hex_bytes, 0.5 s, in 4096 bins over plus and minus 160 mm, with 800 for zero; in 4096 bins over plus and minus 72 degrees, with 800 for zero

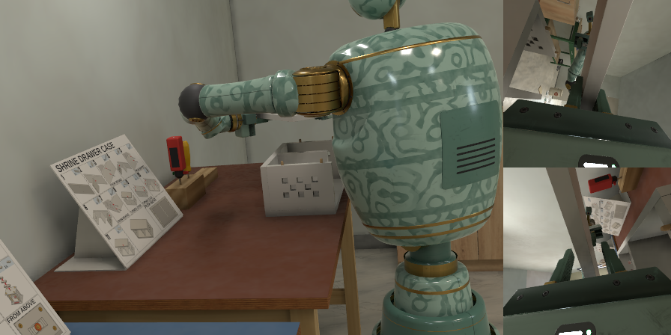R 131 229 1962, -87 1 -50, 1 100 0, 50. L 34 228 1856, 87 1 49, 1 -100 0, 17. Base. Camera 1297, -2 21 98, 99 11 0

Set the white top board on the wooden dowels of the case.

8037FD8087FF7FD805E37800800800800800800FFF800800800
